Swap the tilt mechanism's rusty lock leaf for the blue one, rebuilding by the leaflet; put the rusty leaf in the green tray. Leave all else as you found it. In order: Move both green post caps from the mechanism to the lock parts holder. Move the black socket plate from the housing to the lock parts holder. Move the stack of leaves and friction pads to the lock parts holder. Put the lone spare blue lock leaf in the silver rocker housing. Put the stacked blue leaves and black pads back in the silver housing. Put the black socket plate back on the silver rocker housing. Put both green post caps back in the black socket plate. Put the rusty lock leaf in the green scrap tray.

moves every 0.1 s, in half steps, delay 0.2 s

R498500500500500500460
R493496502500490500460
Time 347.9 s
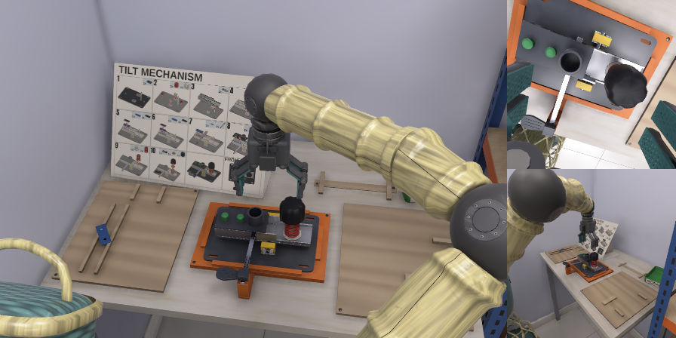C542 R503698457501600501599499489112e569625358

R482494506500476500460
R468494511500458500460
R457496514500442500460e493514537
R450504516500432500500e495520544
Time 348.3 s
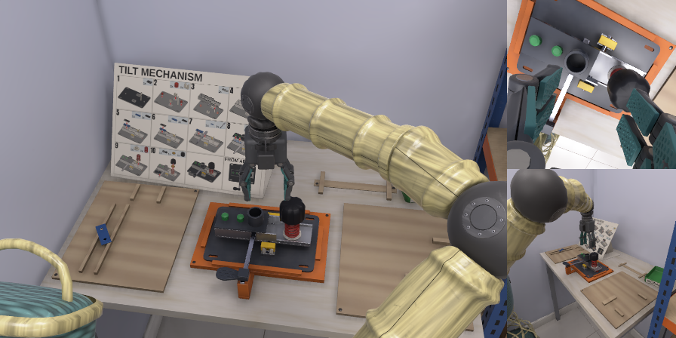C542 R500697458501600501600499502065e569625359

R450512516500430502500e492522548
R455520515500432502500e493524546
R457528514500432500500e495528544
R464536512502430500500e499532543
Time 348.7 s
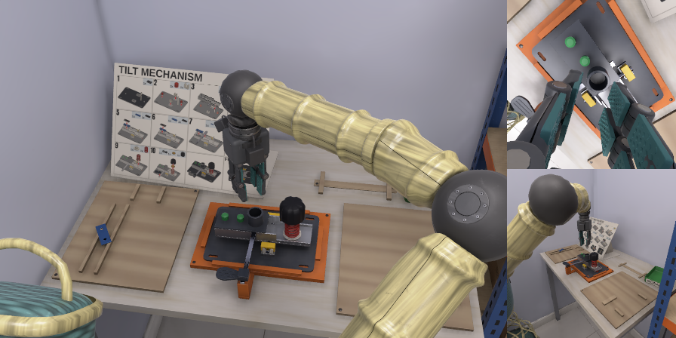C542 R490699461500600500587500550031e567628368

R470542511501430502500e505534538
R478544507500434502500e508536535
R484546504500438502500e509538531
R491540502500448502500e511532521
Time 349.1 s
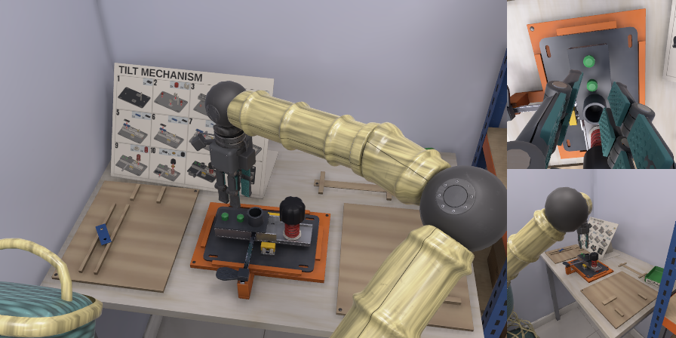C542 R483707464500600500550500586031e566635377

R496528499500464500500e509522513
R498514500502480500500
hold
R500500500500498500500
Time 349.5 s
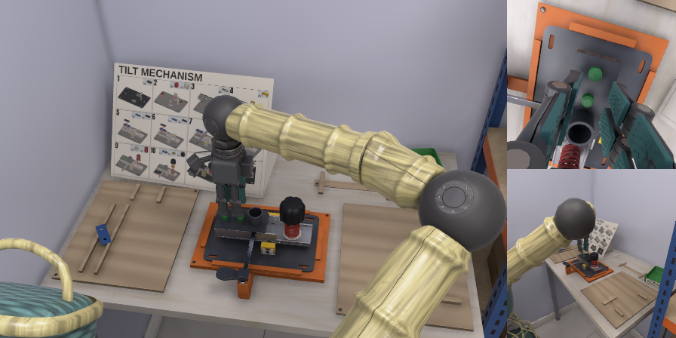C542 R481715464500600500519500598031e568641382

hold
hold
R499516498500502500500
R497540497
R496544499500502500500
